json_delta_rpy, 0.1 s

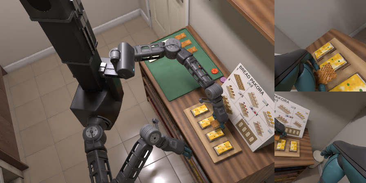R 451 -251 1135, 0 0 -100, 100 0 0, 96, tips 15 -12 123, 21 106 124, 4 106 125, -13 107 122. L 646 46 872, -1 2 -100, -57 82 2, 24, tips 16 -20 106, 17 -74 108, 7 -44 65, -10 -41 58. Base. Camera 541 -691 2404, -23 49 -84, 97 21 -14

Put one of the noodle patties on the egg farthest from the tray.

{"left": {"position": {"x": 7.8, "y": -20.8, "z": -2.0}, "grip": 0.10}}
